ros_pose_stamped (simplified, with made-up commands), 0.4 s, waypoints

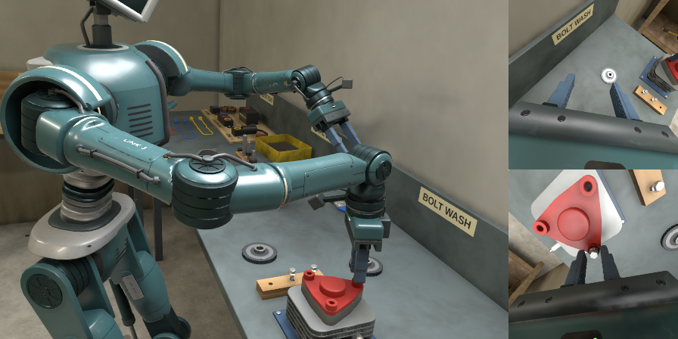R 580 -149 130, 4 -2 -100, -13 99 -3, 24. L 556 216 249, 61 -36 -71, -51 -86 -1, 60. Base. Camera 494 -891 606, -15 92 -37, 98 17 5
right_pose: {position: {x: 0.5798, y: -0.1494, z: 0.1298}, orientation: {x: -0.065, y: 0.998, z: -0.013, w: 0.020}}
right_gripper: {position: 0.0241}
left_pose: {position: {x: 0.5564, y: 0.2157, z: 0.2487}, orientation: {x: 0.889, y: -0.248, z: 0.372, w: 0.096}}
left_gripper: {position: 0.0600}
base: {forward: 0.0000, left: 0.0000, turn_left: 0.000}

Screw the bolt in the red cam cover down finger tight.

right_pose: {position: {x: 0.5802, y: -0.1482, z: 0.1312}, orientation: {x: -0.066, y: 0.998, z: 0.005, w: -0.002}}
base: {forward: 0.0001, left: 0.0000, turn_left: 0.000}
